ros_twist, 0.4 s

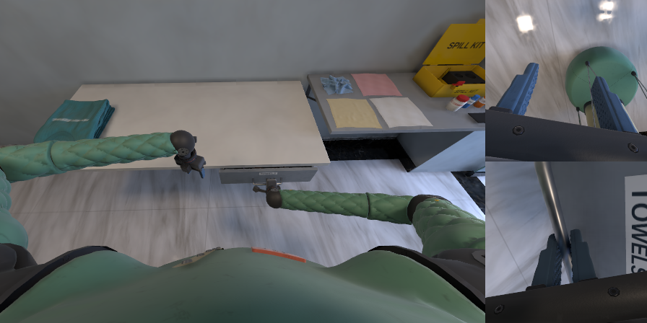R 574 -145 686, 70 2 -71, 71 3 70, 12. L 521 209 901, 0 -1 -100, -34 -94 1, 60. Base. Head 0 56. Camera 132 0 1580, 55 0 -83, 0 -100 0

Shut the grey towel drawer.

right_twist: {linear: {x: 0.015, y: 0.000, z: 0.000}, angular: {x: 0.00, y: 0.00, z: 0.00}}
right_gripper: {position: 0.000}
left_twist: {linear: {x: 0.000, y: 0.000, z: 0.000}, angular: {x: 0.00, y: 0.00, z: 0.00}}
left_gripper: {position: 0.060}
cmd_vel: {linear: {x: 0.000, y: 0.000}, angular: {z: 0.000}}
head: {pan: 0.00, tilt: 0.00}
